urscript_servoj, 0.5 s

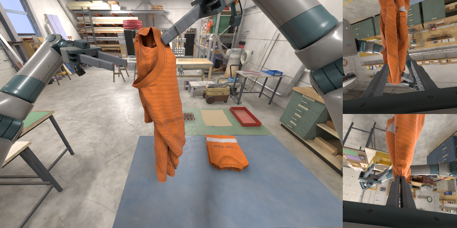R joints 110 26 -62 77 135 -83 -30, 559 16 1668, -15 80 -57, -98 -19 0, 3. L joints 88 39 -48 66 150 -95 -55, 620 188 1589, -31 -93 -18, 95 -32 0, 60. Torso joints 932. Base. Head 0 31. Camera 149 1 1679, 85 0 -53, 0 -100 0
servoj([1.9258, 0.4515, -1.0741, 1.3489, 2.3582, -1.4472, -0.5286]) # right
rq_move(248) # right
servoj([1.5315, 0.6869, -0.8455, 1.1533, 2.6237, -1.6633, -0.9642]) # left
rq_move(136) # left
set_torso([0.932])
set_base([0.000, 0.000, 0.0000])
set_head([0.0003, 0.5497])

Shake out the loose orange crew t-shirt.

servoj([1.9116, 0.4623, -1.0314, 1.3860, 2.4337, -1.5134, -0.5723]) # right
rq_move(255) # right
servoj([1.4275, 0.7207, -0.7311, 1.4281, 2.6150, -1.5505, -0.8429]) # left
rq_move(142) # left
set_torso([0.930])
set_base([0.000, 0.000, 0.0004])
set_head([0.0003, 0.5519])
